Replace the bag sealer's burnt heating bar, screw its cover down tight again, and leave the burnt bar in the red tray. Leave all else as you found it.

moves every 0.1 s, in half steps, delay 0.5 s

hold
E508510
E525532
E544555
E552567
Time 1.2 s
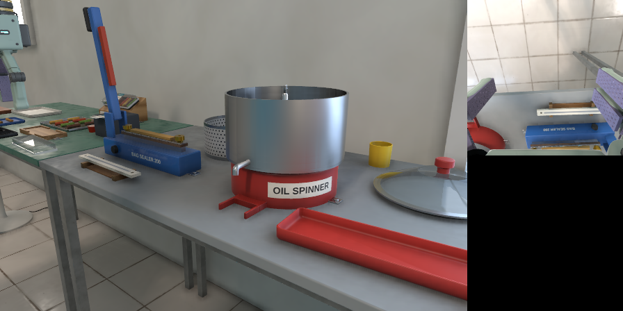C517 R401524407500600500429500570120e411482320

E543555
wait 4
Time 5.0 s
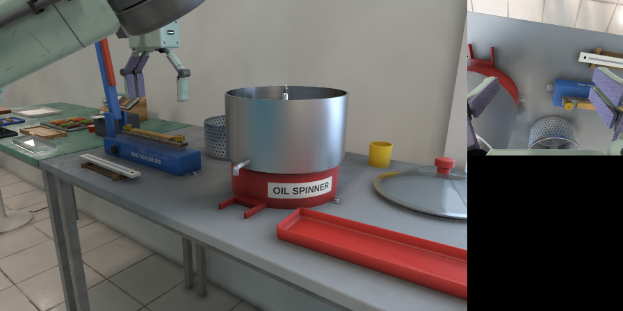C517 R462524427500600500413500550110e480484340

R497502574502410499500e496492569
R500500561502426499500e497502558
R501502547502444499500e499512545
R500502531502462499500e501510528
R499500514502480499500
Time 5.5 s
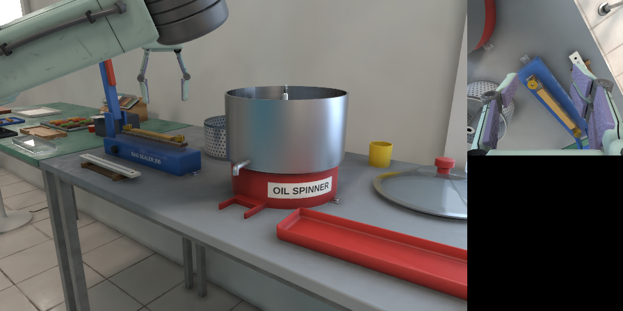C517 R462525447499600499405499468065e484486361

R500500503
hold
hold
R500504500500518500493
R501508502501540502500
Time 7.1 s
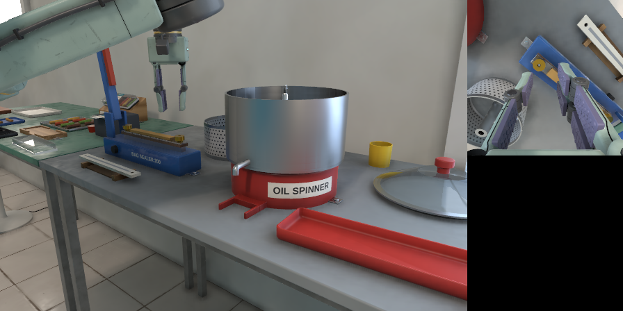C517 R463532461500600500401500510033e482482373

R504526502500602500500
R503522500500598500500e502504499
R504522499500592500500e506516498
R506522500500572500500
R504522502500554500500
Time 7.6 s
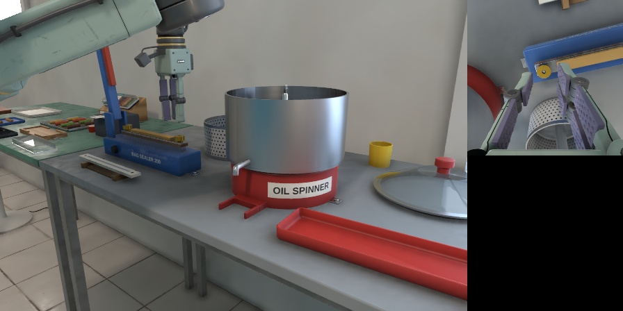C517 R465538461500600500450500586033e483483373

R500520500500530500500
R500518500500512500467
R500512500
hold
hold
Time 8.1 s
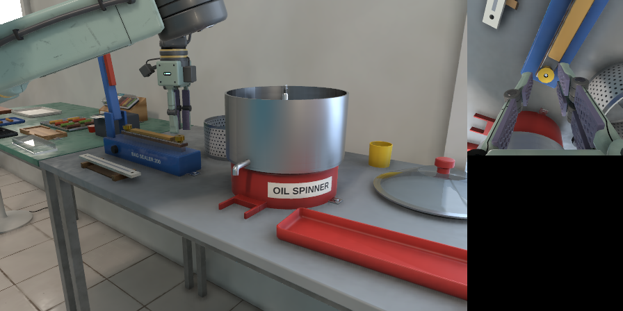C517 R466545461500600500531500595033e484485373

hold
hold
hold
hold
R500500500500452500500e503510500
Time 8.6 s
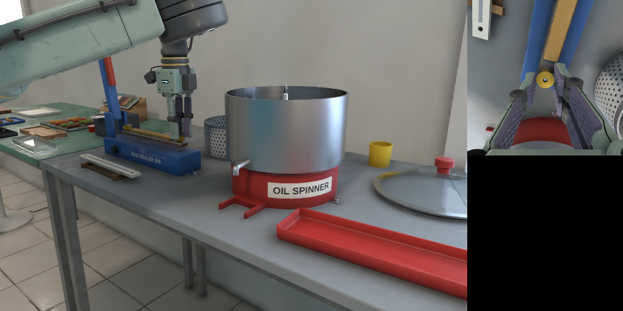C517 R466548461500600500544500590023e484486373

R500500500500404500500
R500500500500384500500e508528501
R500500500501382502500
R500500500501382502500e507528502
R500500500500382500500
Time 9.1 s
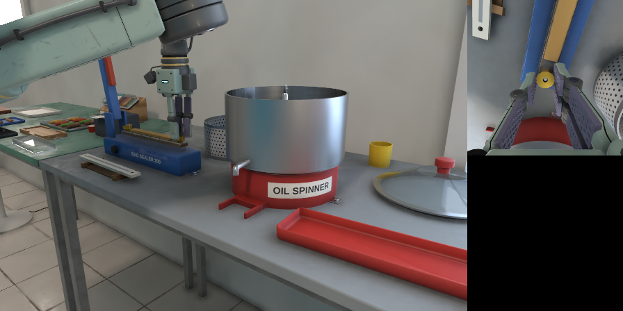C517 R466549461500600500544500590022e484486373

R500500500500382500500e504522502
R500500500500384500500
R500500500500384500500e504522502
R500500500500384500500
R500500500500384500500e503518503
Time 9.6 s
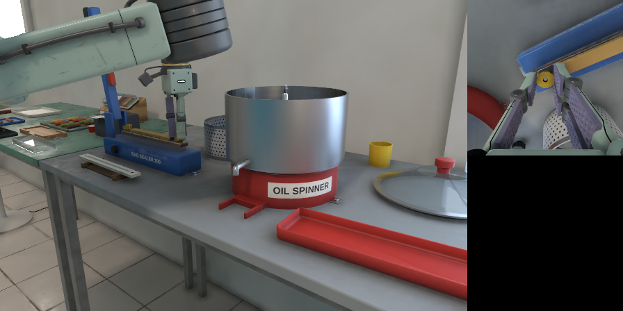C517 R466548461500600500450500587022e486493373

R500500500500384500500
R500500500500382500500e503518500
R500500500500382500500
R498500501500386500500e502508499
R498500501500386500500e497480497
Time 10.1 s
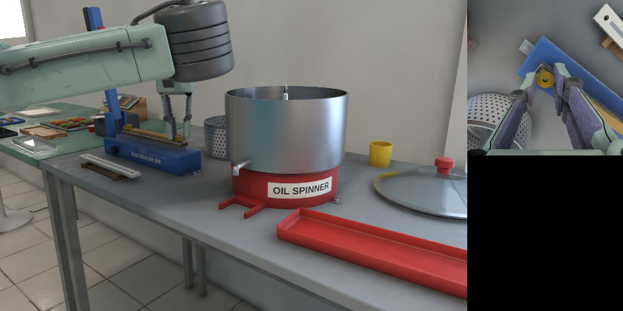C517 R466548461500600500400500496022e487500374

R500500500500382500500e497480497
R500500500500382500500
R500500500500384500500e501514504
R500500500500384500500
R500500500500384500500e499488498
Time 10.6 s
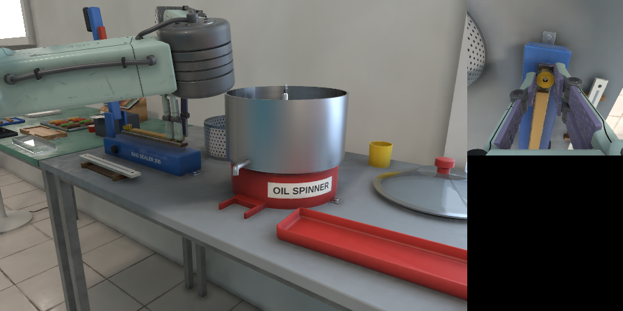C517 R466548461500600500455500411022e488504375

R500500500500384500500e499482496
R500500500500382500500e500498500
R500500500500392500500
R500500500500432500500
hold
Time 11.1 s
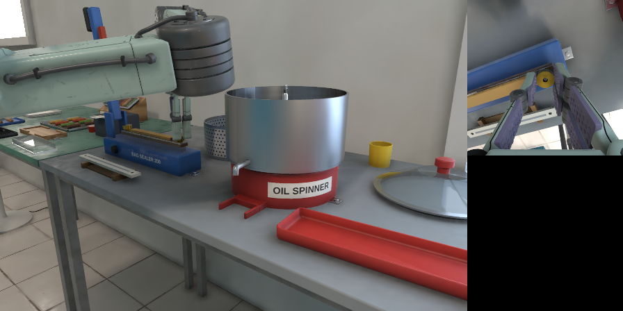C517 R466548461500600500558500418022e488504375

hold
R500500500500500500500
R500500500500508500510
R500500500500548500509e499488498
R500502500500590500500
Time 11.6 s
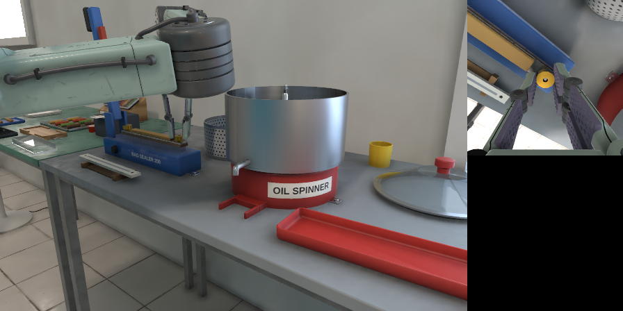C517 R466548461500600500600500497022e488504375

R500502500500612500500e497480497
R498500501500616500500
R500498500500614500500e497478497
R500500500500614500500e498478494
R500500500500616500500e496476495
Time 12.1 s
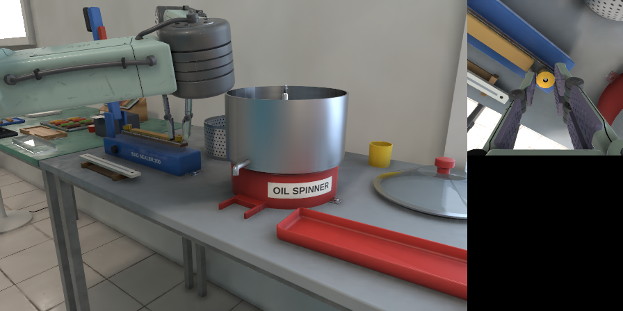C517 R466548461500600500599500486027e488504375

R500500500500614500500
R503500500500616500500e496476495
R500500500500614500500
R500500500500618500500e495474494
R500500500500616500500e493472495
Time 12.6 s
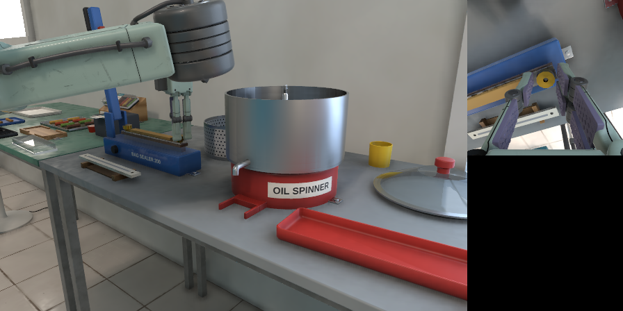C517 R466548461500600500536500407031e487498374

R500498500501616502500e492470497
R500500500500616500500
R500500500500616500500e490468498
R500500500500616500500e496486498
R500498497500618500500
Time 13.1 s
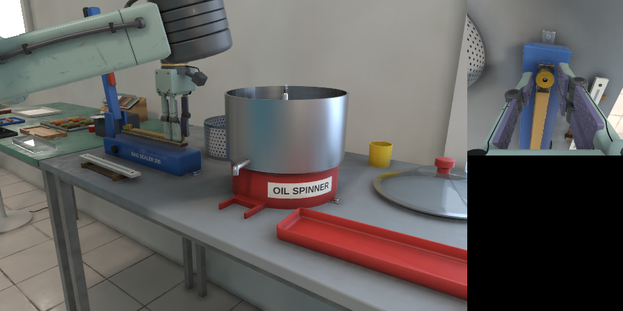C517 R466549461500600500436500423031e486492373

R500500500501616502500
R500500500500618500500e503508500
R500500500500616500500
R500502500500618500500
R499500498500616500500e502504499
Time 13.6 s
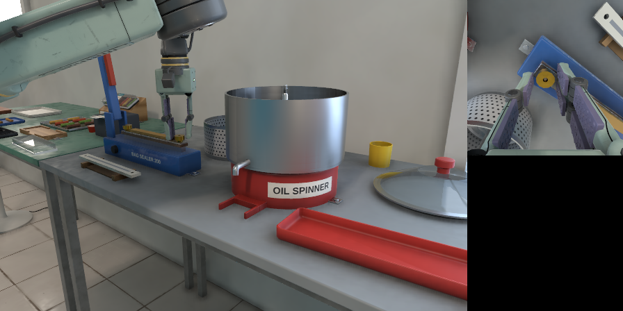C517 R466548461500600500402500519031e484485373

R497498500500616500500
R500500500501618502500e501506502
R500500500500616500500e502504499
R500500500500610500469
R500500500500572500500
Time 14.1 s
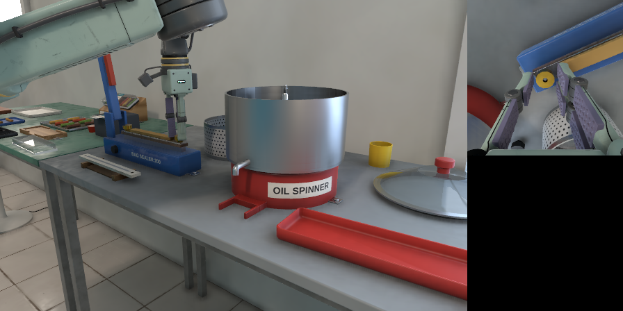C517 R466549461500600500469500595031e484485373

R500500500500526500500
R500500500500462500500
R500500500500410500500e507522502
R500500500500388500500
R500500500500382500500e508530503
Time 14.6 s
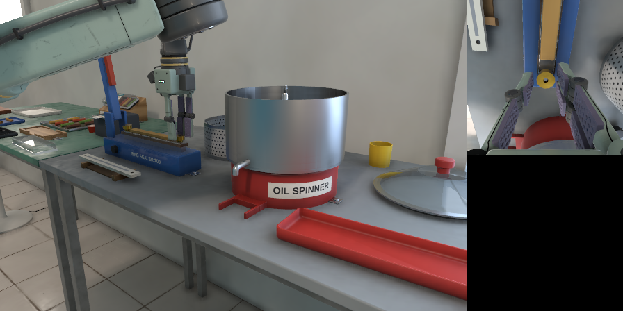C517 R466548461500600500567500575031e484485373

R500500500500382500500e507526502
R500500500500380500500
R500500500500384500500e505526503
R500500500500384500500
R500500500500384500500e504522505
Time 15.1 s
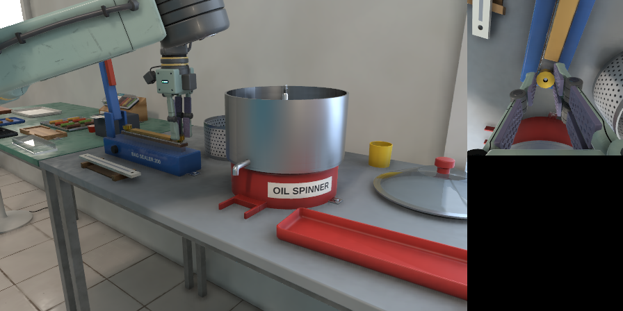C517 R466548461500600500533500595022e485489373

R498500501500382500500
R498500501500382500500e502518506
R498500501500382500500
R500500500500384500500e503520503
R500500500500384500500
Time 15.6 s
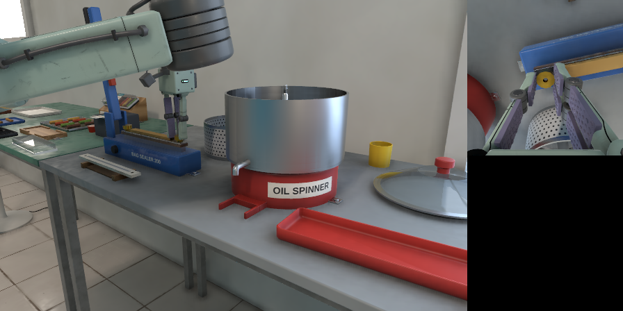C517 R466548461500600500432500574022e487496373

R500500500500386500500e501514504
R498500501500382500500
R498500501500382500500e499486498
R500500500500382500500e497478497
R500500500500384500500
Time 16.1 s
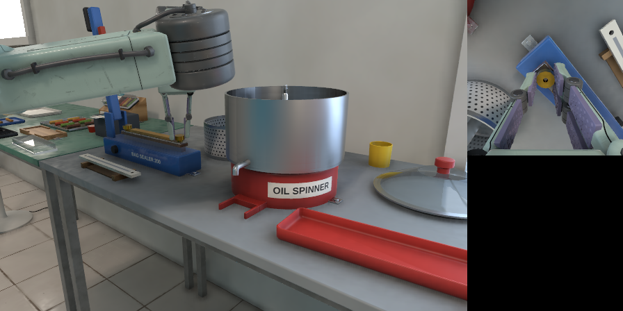C517 R466548461500600500403500475022e487502374

R500500500502384499500e501512502
R500500500502380499500e500504503
R500500500502382499500e499486496
R500500500500384500500e499486496
R500500500500386500500
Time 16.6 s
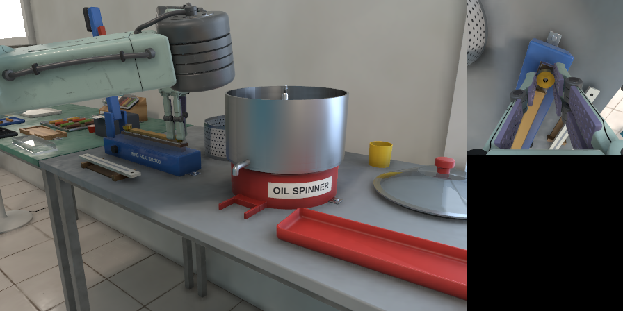C517 R466548461499600500476500403022e487502375

R500500500500382500500e501516504
R500500500500392500500
R500500500500430500500
R500500500500472500500
hold
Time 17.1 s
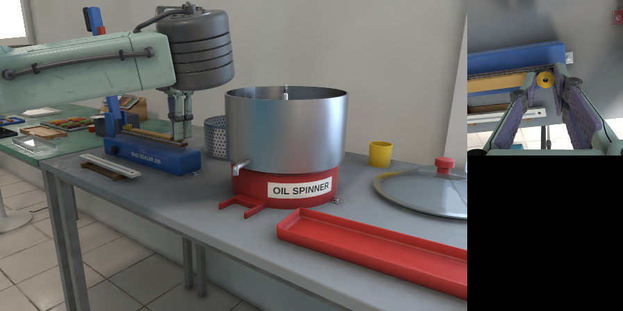C517 R466548461500600500573500432022e487501375

hold
R500500500500548500510e499488498
R500502500500596500509e499482496
R500502500500616500500e499482493
R500500500500614500500
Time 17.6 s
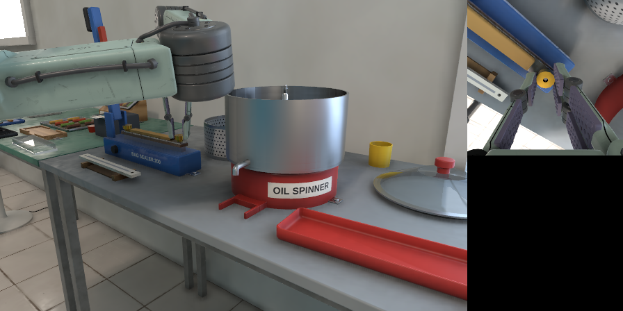C517 R466548461500600500600500500022e488505376

R500500500500614500500e497480497
R501500502500616500500
R500500500500618500500e498478494
R500500500500616500500
R500500500500616500500e496476495
